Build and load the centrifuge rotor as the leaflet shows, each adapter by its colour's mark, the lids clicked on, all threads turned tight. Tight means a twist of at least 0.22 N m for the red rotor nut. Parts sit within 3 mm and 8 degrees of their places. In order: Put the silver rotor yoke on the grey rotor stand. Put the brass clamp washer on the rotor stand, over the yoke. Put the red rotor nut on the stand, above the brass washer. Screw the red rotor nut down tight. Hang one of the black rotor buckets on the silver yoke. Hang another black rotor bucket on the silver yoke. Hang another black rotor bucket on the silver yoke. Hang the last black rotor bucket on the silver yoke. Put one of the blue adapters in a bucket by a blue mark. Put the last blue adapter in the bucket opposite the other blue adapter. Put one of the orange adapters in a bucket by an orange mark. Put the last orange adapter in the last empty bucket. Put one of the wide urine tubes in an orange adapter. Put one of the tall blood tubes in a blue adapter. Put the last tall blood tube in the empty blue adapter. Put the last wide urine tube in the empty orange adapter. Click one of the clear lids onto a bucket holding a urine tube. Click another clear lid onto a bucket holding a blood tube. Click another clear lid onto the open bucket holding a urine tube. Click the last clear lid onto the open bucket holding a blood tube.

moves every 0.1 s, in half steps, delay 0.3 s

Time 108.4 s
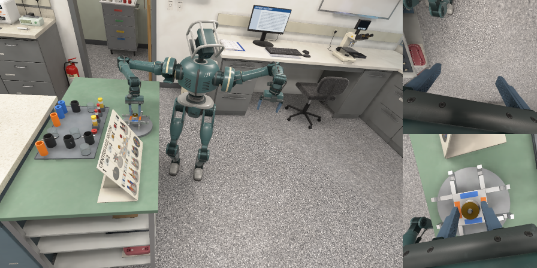C541 R421734545505594467401500486044e385686631 L630692539500600500600500490110e646654611

R419510464513496502500
R415524464514496504500
R416530466514496504500
R417532465514496504500e503512450
R415532464514496504500e507512445
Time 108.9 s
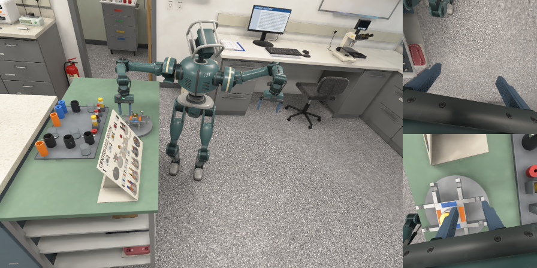C541 R405731538505597475401500484048e385688625 L630692539500600500600500490110e646654611

R415530464514496504500e511512438
R416532466515496505500
R415532464513496506500
R419532464512496505500
R425532467512496505500
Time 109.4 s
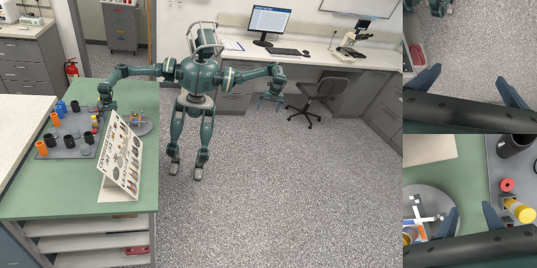C541 R382739528504599489402501479048e386692611 L630692539500600500600500490110e646654611

R442532476507498505500
R463528484505498504500
R480516493
hold
hold
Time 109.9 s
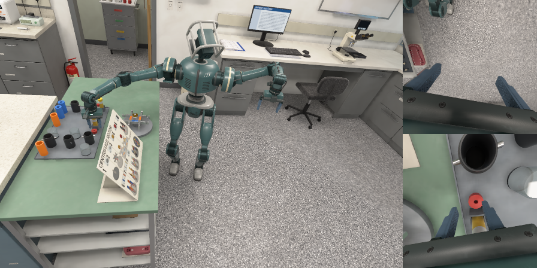C541 R363748520502600499403501476048e394695590 L630692539500600500600500490110e646654611

hold
R497520502501500502500
R493538504502502503500
R496536500
R498522501
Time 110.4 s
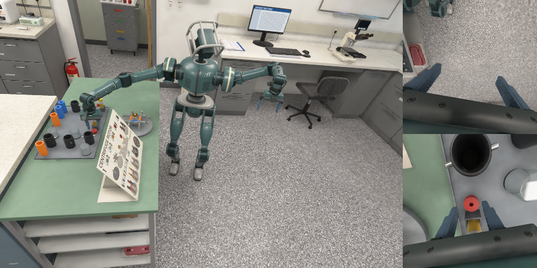C541 R362749519500600500403500476048e396695586 L630692539500600500600500490110e646654611

R500510500
hold
hold
R500500500500500500460
R500500500500500500460
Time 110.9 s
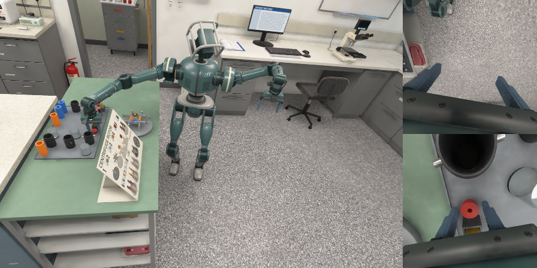C541 R361756520499600500403499477048e397698586 L630692539500600500600500490110e646654611

R500500500500500500460
R500500500500500500462
hold
hold
hold
R500490500
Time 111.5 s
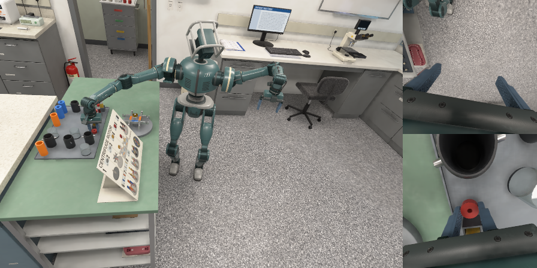C541 R361756520499600501403499477033e397698586 L630692539500600500600500490110e646654611

R500476500
R498466501
R500464500
R500476500
hold
hold
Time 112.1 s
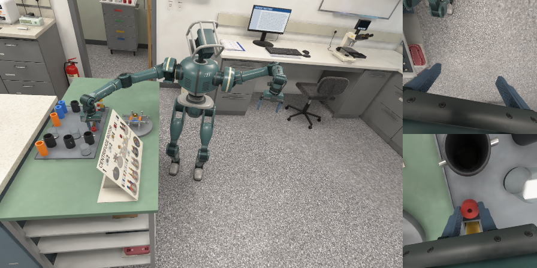C541 R361751520499600501403499477032e397696586 L630692539500600500600500490110e646654611

hold
hold
R523480508499492498500
R549462518499484498500
R569458532500478500500
R585462539502474499500
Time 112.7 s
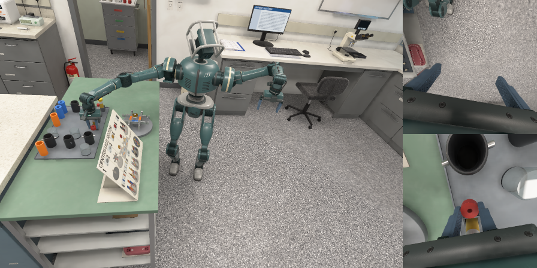C541 R362748520499600501403499476032e396695586 L630692539500600500600500490110e646654611

R593464541501472497500
R594466543501472497500
R594466543501472497500
R593466541501472497500
R593464541501472497500
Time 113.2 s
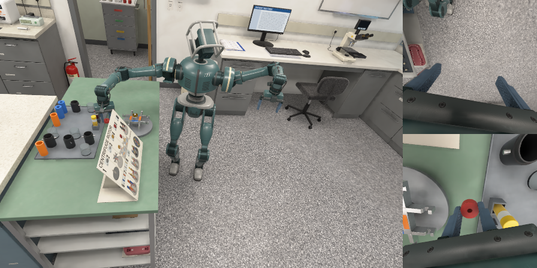C541 R383737529499600500411499454032e389693603 L630692539500600500600500490110e646654611

R595464540502470499500
R589468539502472499500
R584472537501474497500
R567484528501480497500
R545498518502486499500
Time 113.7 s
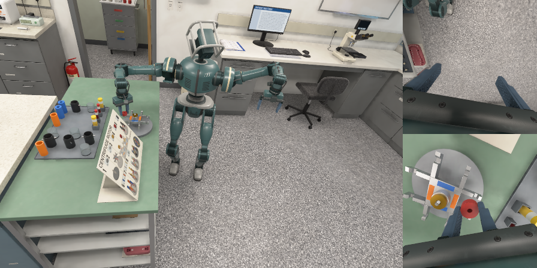C541 R408728541499600500427499432032e386690611 L630692539500600500600500490110e646654611

R524502509
hold
hold
hold
R499502498
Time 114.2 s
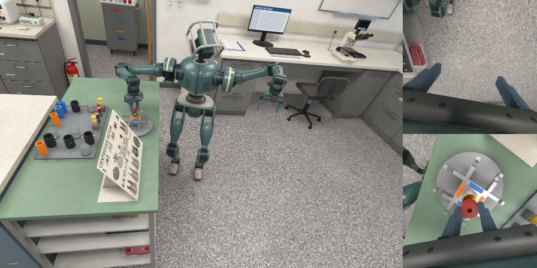C541 R421726546500600500437500423032e386690611 L630692539500600500600500490110e646654611

R497504499
R498510501
R498512501
R500512500
R500512500500506500500
R500508500500544500500
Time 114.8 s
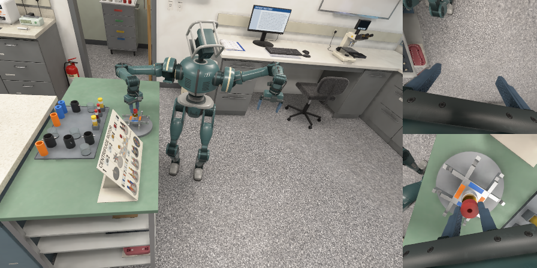C541 R420727546500600500436500423032e386690611 L630692539500600500600500490110e646654611

R500502500500586500500e498492504
R500502500500604500500
R497502499498606501500
R497502499500606500500
R497502499501606502500
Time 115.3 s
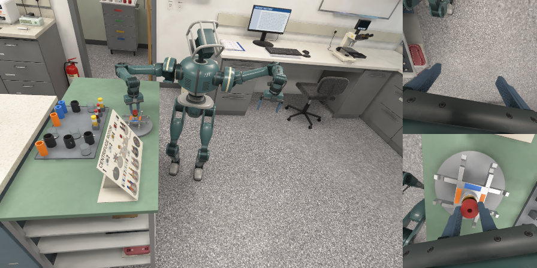C541 R421729547500600500410500456032e386690612 L630692539500600500600500490110e646654611

R497502499501606502500
R496502500501606502500
R496502500499606503500
R496502500501606502500
R496502500501606502500
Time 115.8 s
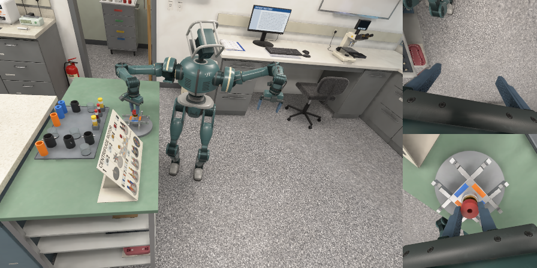C541 R421729546501600500415501552032e386690612 L630692539500600500600500490110e646654611

R495502503501606502500
R495502503501608502500
R495502503501606502500e498492504
R495502503501606502500
R495502503503600501500
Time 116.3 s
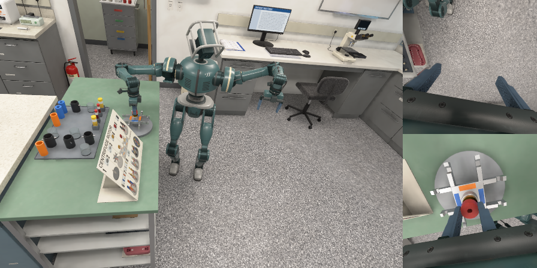C541 R421729546501600499498501600032e386690612 L630692539500600500600500490110e646654611

R496502505503562501500
R496502505503522501500
hold
hold
R496502505503498501512
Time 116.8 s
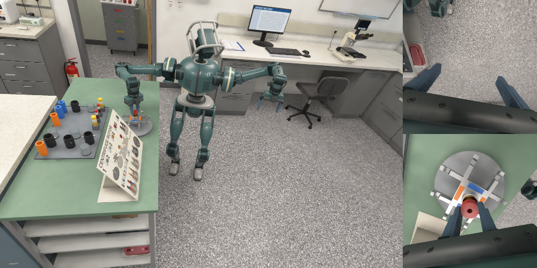C541 R421729546501600499569500573032e386690612 L630692539500600500600500490110e646654611

hold
hold
hold
R502500499500492500500
R500500500500454500500
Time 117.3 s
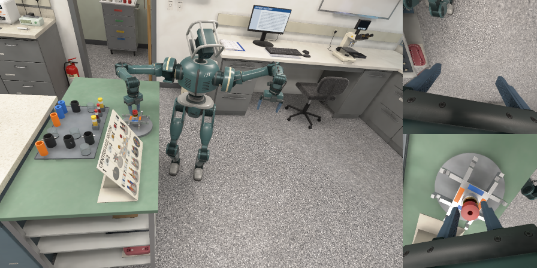C541 R420729547500600500569500572044e386690612 L630692539500600500600500490110e646654611

R500500500500414500500
R501500497500396500500
R499500498500392500500
R500500500500392500500
R501500502500392500500
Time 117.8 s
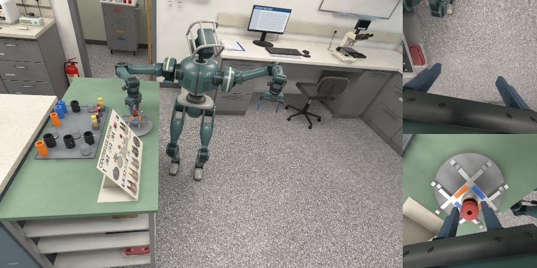C541 R420729547500600500532500595044e386690612 L630692539500600500600500490110e646654611

R501500502500392500500
R500500500500392500500
R500500500499392498500e500494500
R500500500499392498500
R498500501500392500500
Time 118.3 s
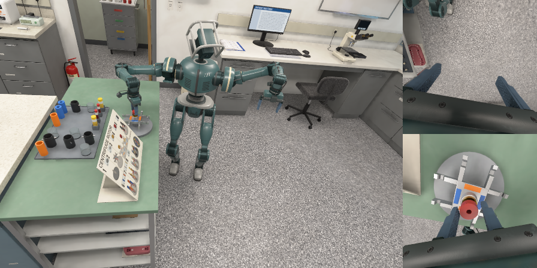C541 R420729547500600500435500576044e386691612 L630692539500600500600500490110e646654611

R500500500500392500500
R500500500500392500500
R500500500500394500500
R500500500500392500500
R500500500502392499500
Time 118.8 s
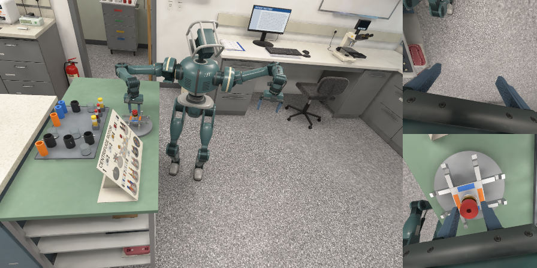C541 R420729547500600500401500484044e386690612 L630692539500600500600500490110e646654611

R500500500502392499500
R500500500499392498500e500494500
R500500500499392498500
R500500500500394500500
R500500500500392500500
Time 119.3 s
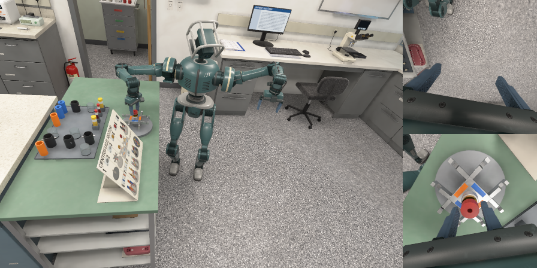C541 R420729547500600500463500407044e386691612 L630692539500600500600500490110e646654611

R500500500500390500500
R500500500500390500500
R500500500500392500500
R500500500500392500500
R500500500500392500500e498492501
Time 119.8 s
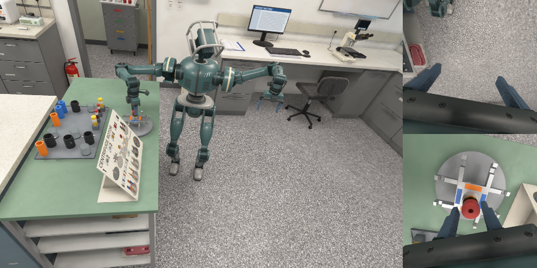C541 R420729547500600500560500420044e386691612 L630692539500600500600500490110e646654611

R500500500502392499500
R500500500502400499500
R500500500500438500500
hold
hold
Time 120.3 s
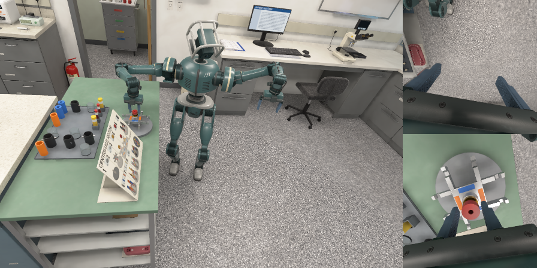C541 R420729547500600500600500509044e386690612 L630692539500600500600500490110e646654611

R500500500500500500476
hold
hold
hold
hold
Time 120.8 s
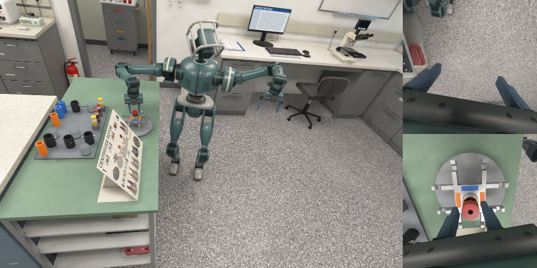C541 R420729547500600500596500527040e386690612 L630692539500600500600500490110e646654611

hold
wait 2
R497500499500546500500
R497502499500592500500
R497502499501608502500
R497502499501610502500
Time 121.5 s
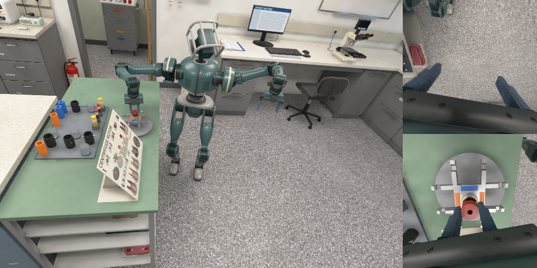C541 R421729547500600500597500523033e386690612 L630692539500600500600500490110e646654611

R497502499498610501500
R496500500499610503500
R496500500501612502500
R496500500501612502500
R494500501501610502500
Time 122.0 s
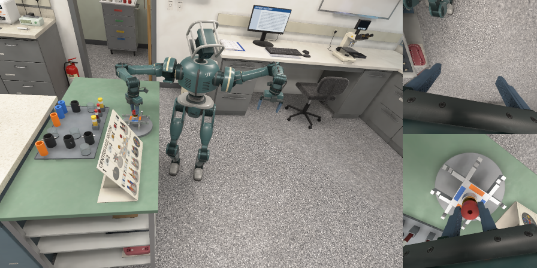C541 R421729547501600500572499431033e386690612 L630692539500600500600500490110e646654611

R494500501501610502500e498494504
R495500503501610502500
R497500502501610502500
R497500502501612502500
R497502502501612502500
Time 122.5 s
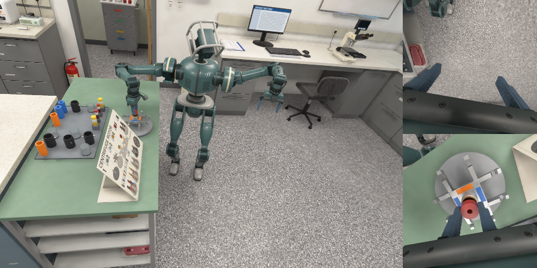C541 R421729546501600500477500403032e386690612 L630692539500600500600500490110e646654611

R497502502501610502500
R497502502501610502500
R497500502503608501500
R497500502503610501500
R497500502501612502500e498492501
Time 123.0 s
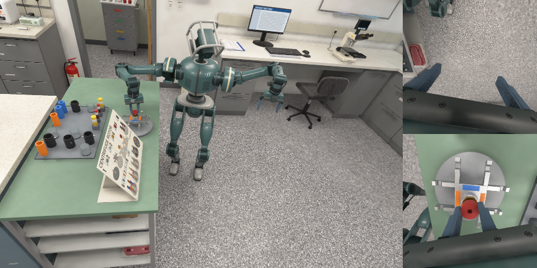C541 R421729546501600499405500470032e386690612 L630692539500600500600500490110e646654611

R497500502501610502500
R497500502501608502500
R497500502501610502500
R497500502501612502500
R497500502501610502500
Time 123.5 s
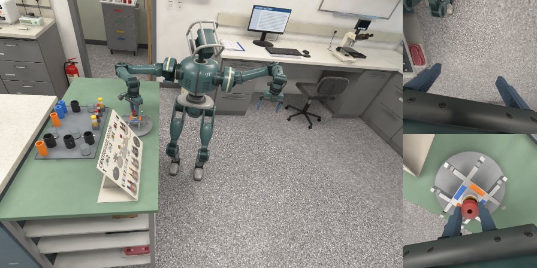C541 R421730546500600499425501566032e386690612 L630692539500600500600500490110e646654611

R497502502500608500500
R497502502502610499500
R497500502503610501500
R497500502501604502500
R497500502501566502500
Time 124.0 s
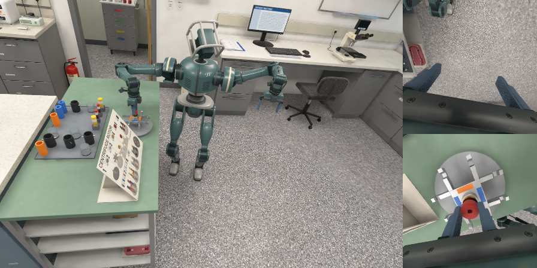C541 R421730546500600499517501598032e386690612 L630692539500600500600500490110e646654611

hold
hold
R497500502503502501500
hold
hold
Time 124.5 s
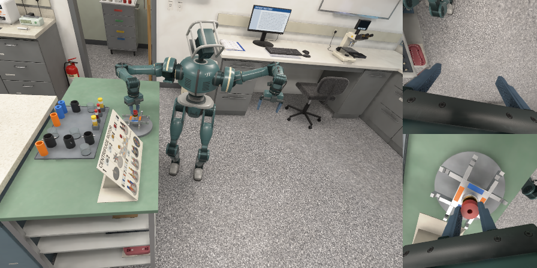C541 R421730546500600499570500572032e386691612 L630692539500600500600500490110e646654611

R497500502500500500512
hold
hold
R501500502503500501500
R503500501503492501500
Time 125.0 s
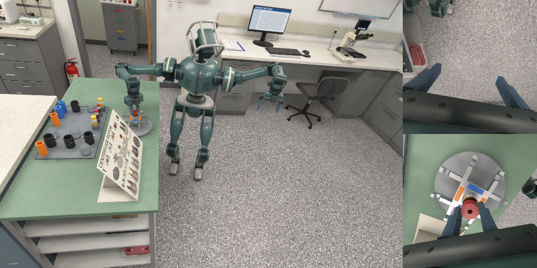C541 R420730546500600499570501571038e386690612 L630692539500600500600500490110e646654611

R502500499500454500500
R500500500500414500500e498492501
R500500500500396500500
R500500500499394498500
R500502500500392500500
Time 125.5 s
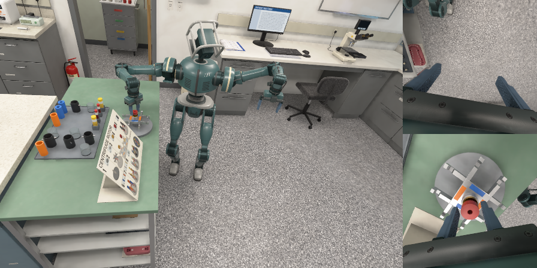C541 R420730546500600500551500586044e386691612 L630692539500600500600500490110e646654611

R500500500500392500500
R500500500500390500500
R500500500500392500500
R500500500500394500500
R500500500500392500500
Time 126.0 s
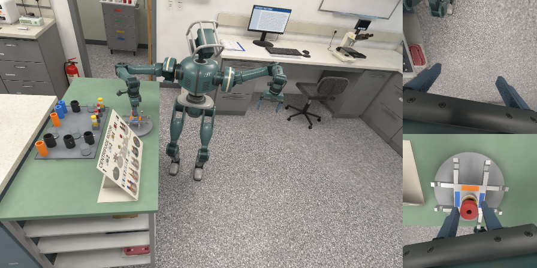C541 R420730547500600500453500588044e386690612 L630692539500600500600500490110e646654611

R500500500502390499500
R500500500502392499500
R500500500499392498500e500494500
R500500500499392498500
R500500500500392500500
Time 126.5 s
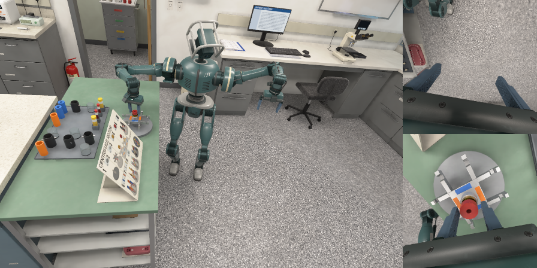C541 R420730547500600500400500505044e386691612 L630692539500600500600500490110e646654611

R500500500500392500500
R500500500500392500500
R500500500500392500500
R500500500500392500500
R500500500502392499500
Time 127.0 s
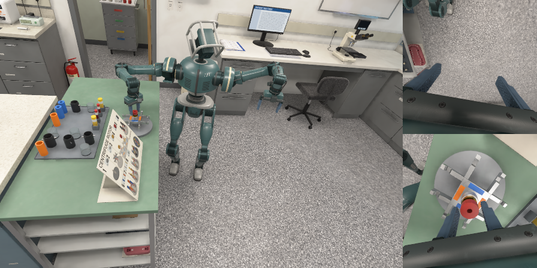C541 R420730546500600500444500417044e386690612 L630692539500600500600500490110e646654611

R500500500502392499500
R500500500499392498500e500494500
R500500500499392498500
R498500501500394500500
R500500500500392500500
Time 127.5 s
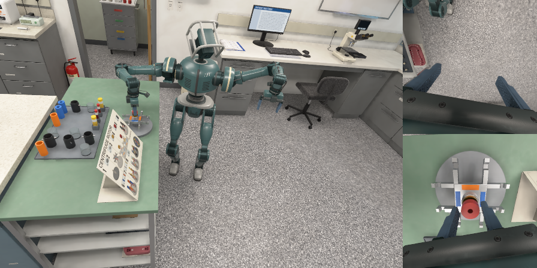C541 R420730546500600500542500409044e386691612 L630692539500600500600500490110e646654611

R500500500500390500500
R500500500500392500500
R500500500500400500500
R500500500500438500500
R500500500500478500500
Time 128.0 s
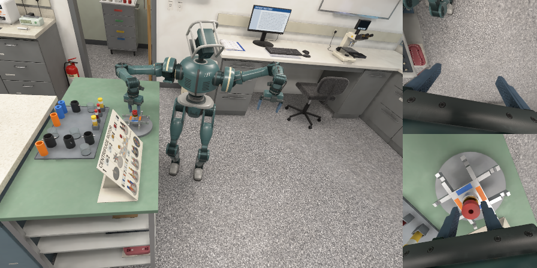C541 R420730547500600500599500489044e386691612 L630692539500600500600500490110e646654611

hold
R500500500500500500476
hold
hold
hold
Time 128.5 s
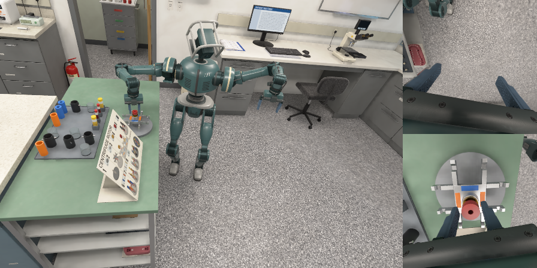C541 R420730547500600500596500527044e386691612 L630692539500600500600500490110e646654611

hold
hold
R497500499500548500500
R497500499501592502500e498496501
R497500499501608502500
R497500499500610500500
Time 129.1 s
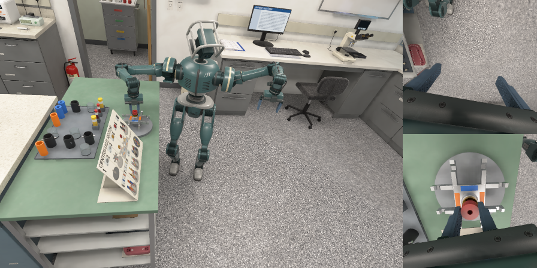C541 R421730547500600500596500527033e386691612 L630692539500600500600500490110e646654611

R497500499499612503500
R496500500501610502500
R496500500500612500500
R496500500499610503500
R496500500501610502500
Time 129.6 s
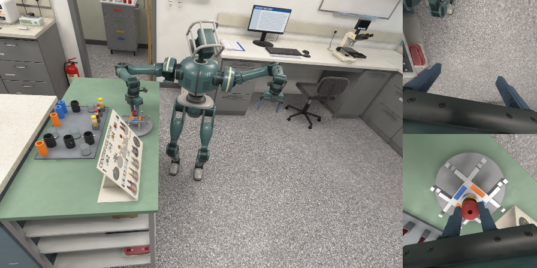C541 R421730547500600500571500430033e386691612 L630692539500600500600500490110e646654611

R494500501501610502500e498490501
R495500503501612502500
R497500502501612502500
R497500502501610502500
R497500502501608502500
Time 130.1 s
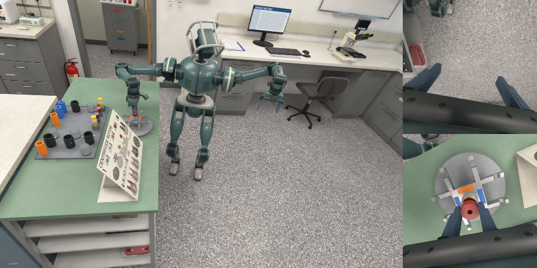C541 R421730546501600500487500401032e386690612 L630692539500600500600500490110e646654611

R497500502501610502500
R497500502501610502500
R497500502501612502500
R497500502501610502500
R497500502503610501500
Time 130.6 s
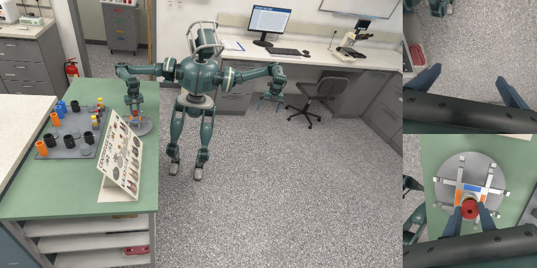C541 R421730546501600499408500460032e386690612 L630692539500600500600500490110e646654611

R497500502503608501500
R497500502501610502500
R497500502501612502500e498494501
R497500502501610502500
R497500502501612502500
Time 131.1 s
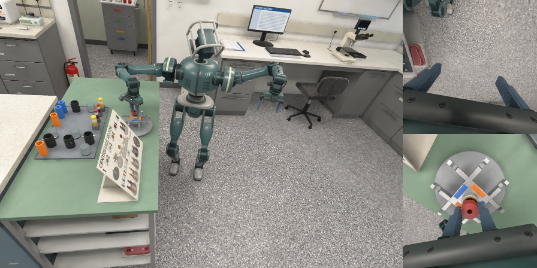C541 R421730546500600500419501558032e386691612 L630692539500600500600500490110e646654611

R497500502501610502500
R497500502501610502500
R497500502501612502500
R497500502503604501500
R497500502502564499500
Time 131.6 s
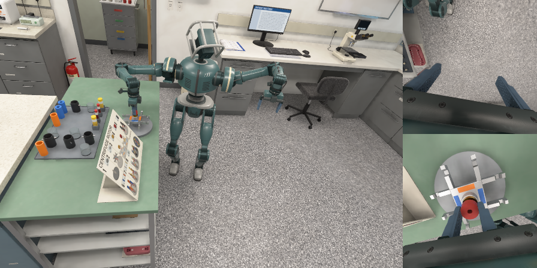C541 R421730546500600499508501600032e386690612 L630692539500600500600500490110e646654611

R497500502502524499500
hold
hold
R497500502503500501512
hold
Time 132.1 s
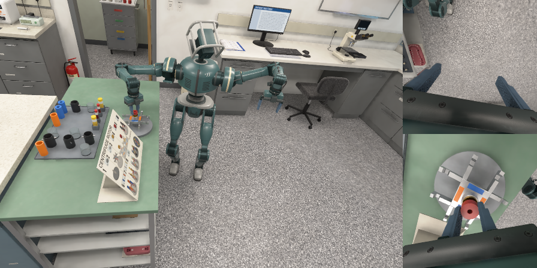C541 R421730546500600499570500571032e386690612 L630692539500600500600500490110e646654611

hold
hold
R503500501500494500500
R501500502500454500500
R500500500499414498500
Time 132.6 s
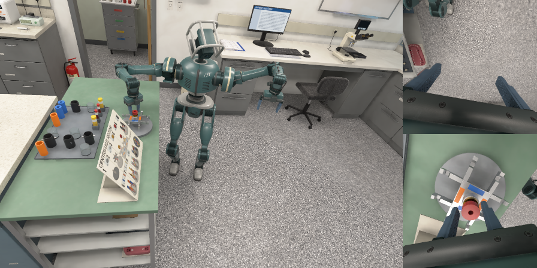C541 R420730547500600500570500571044e386690612 L630692539500600500600500490110e646654611

R500500500499396498500e500494500
R500500500500392500500
R500500500500392500500
R500500500500390500500
R500500500500390500500
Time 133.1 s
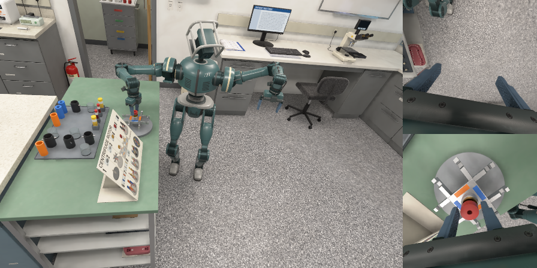C541 R420730547500600500524500597044e386690612 L630692539500600500600500490110e646654611

R500500500500392500500
R500500500500392500500
R500500500499392498500
R500500500499392498500
R500500500500392500500e498492501
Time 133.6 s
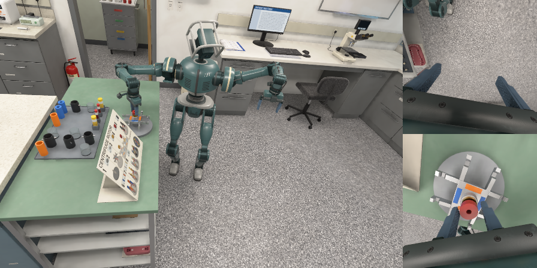C541 R420730547500600500429500570044e386690612 L630692539500600500600500490110e646654611

R500500500500392500500
R500498500500392500500
R500500500500392500500
R500500500500390500500
R500500500500392500500
